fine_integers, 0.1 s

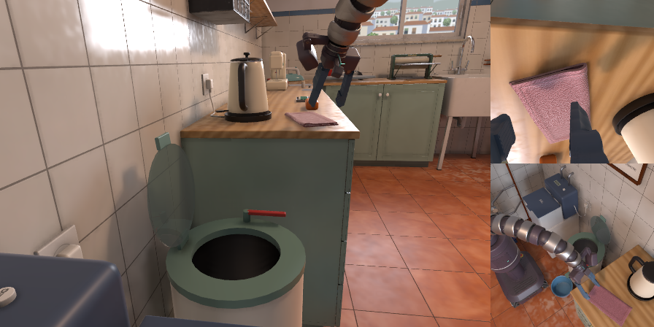R 742 409 922, 51 25 -82, -29 95 11, 75. Camera -290 470 1048, 94 16 -31, 15 -99 -3
74190,40948,92222,-3324,25307,2539,7477

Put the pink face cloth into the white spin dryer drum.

74100,40963,92213,-3325,25318,2527,7477
